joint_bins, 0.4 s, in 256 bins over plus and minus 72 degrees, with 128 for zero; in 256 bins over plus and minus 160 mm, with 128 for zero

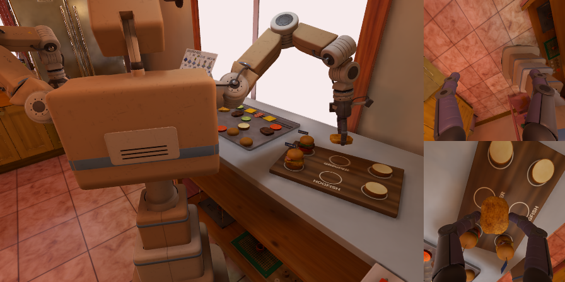R joints 139 41 66 109 61 21 -51, -19 -669 140, -7 -14 -99, -90 44 0, 49, tips 0 -33 146, 0 33 146. L joints -23 136 38 115 -74 39 -125, 330 369 210, 0 0 -100, 0 -100 0, 126, tips 0 75 146, 0 -74 147. Torso joints 480. Base. Camera -713 -129 572, 87 -9 -49, -13 -99 -5

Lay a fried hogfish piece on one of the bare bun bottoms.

146 156 107 105 131 125 140 69 128 128 128 128 128 128 127 128 128 128 128 128 128 255 128 128 128 128 128 128 129 128 128 128
